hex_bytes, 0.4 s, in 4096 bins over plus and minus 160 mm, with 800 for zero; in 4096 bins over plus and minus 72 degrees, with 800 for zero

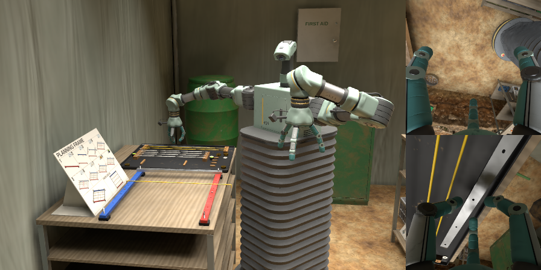R -184 687 2487, 0 100 0, 25 0 97, 44, tips 0 -30 147, 26 15 147, -26 15 147. L 313 415 1351, 0 100 0, -56 0 83, 142, tips 0 82 147, 71 -41 147, -71 -41 147. Base. Camera 743, 0 26 97, 100 2 0

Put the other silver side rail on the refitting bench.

8018148F6800800800AF7800800800800800800800800800800800800800800800000800800800800800800800800800800800800
